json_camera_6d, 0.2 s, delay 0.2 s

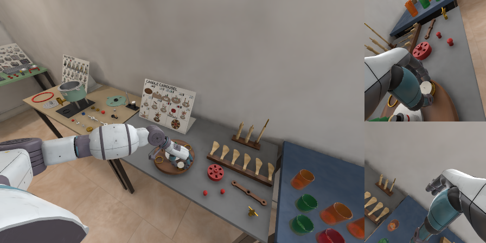R 555 -32 371, 0 74 67, 31 -64 71, 119, tips 21 -14 152, 30 130 154, 6 130 155. L -8 238 826, 3 72 69, -100 -1 6, 32, tips 21 -30 153, 34 -83 155, 8 -83 153. Base. Head 18 42. Camera 1555, 0 -74 -67
{"right": {"position": [0.555, -0.032, 0.371], "rotation": [-0.951, -0.207, 0.229, 0.309, -0.636, 0.707], "gripper": 0.119, "thumb": [0.021, -0.014, 0.152], "index": [0.030, 0.130, 0.154], "middle": [0.006, 0.130, 0.155]}, "left": {"position": [-0.008, 0.238, 0.826], "rotation": [-0.045, 0.694, -0.719, -0.998, -0.007, 0.055], "gripper": 0.032, "thumb": [0.021, -0.030, 0.153], "index": [0.034, -0.083, 0.155], "middle": [0.008, -0.083, 0.153]}, "base": [0.000, 0.000, 0.000], "head": [0.315, 0.733]}

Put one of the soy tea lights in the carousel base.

{"right": {"position": [0.554, -0.032, 0.371], "rotation": [-0.951, -0.207, 0.229, 0.309, -0.637, 0.707], "gripper": 0.119, "thumb": [0.021, -0.013, 0.152], "index": [0.030, 0.130, 0.154], "middle": [0.006, 0.130, 0.155]}, "left": {"position": [-0.009, 0.240, 0.828], "rotation": [-0.043, 0.692, -0.721, -0.999, -0.011, 0.050], "gripper": 0.038, "thumb": [0.021, -0.028, 0.153], "index": [0.033, -0.087, 0.155], "middle": [0.008, -0.088, 0.154]}, "base": [0.000, 0.000, 0.000], "head": [0.314, 0.733]}
